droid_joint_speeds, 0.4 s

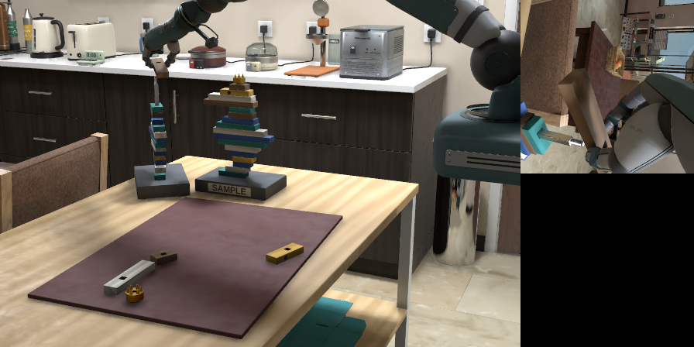R joints 1 50 58 18 -57, 864 -36 325, 44 -51 -73, 76 65 0, 12, tips 15 28 124, 16 65 125, 7 45 63. Torso joints 688. Base. Camera -113 1377 526, 43 -86 -27, -90 -44 -1

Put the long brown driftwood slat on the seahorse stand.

[0.02, 0.17, -0.26, 0.09, -0.01, 1.00, 0.000, 0.000, 0.000, 0.000, 0.000, 0.000, 0.000, 0.000, 0.000, 0.000, 0.000, 0.000, 0.000]
